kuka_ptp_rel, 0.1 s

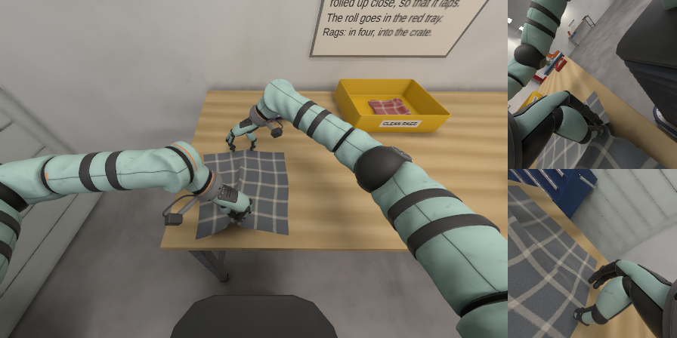R joints 80 21 -50 56 113 -82 -24, 591 38 34, 0 1 -100, 3 100 1, 47, tips 12 10 104, 18 69 105, 3 69 106. L joints 71 56 -64 129 100 -63 8, 349 37 42, 0 -3 -100, 6 100 -3, 0, tips 12 -31 104, 18 -41 105, 4 -39 106. Torso joints 204. Base. Head 0 42. Camera 167 1 468, 61 0 -79, 0 -100 0

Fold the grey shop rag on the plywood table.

R: PTP_REL {A1 0.00, A2 -0.19, A3 -0.03, A4 -0.17, A5 -0.12, A6 0.11, A7 -0.07}
R: GRIP(46.4)
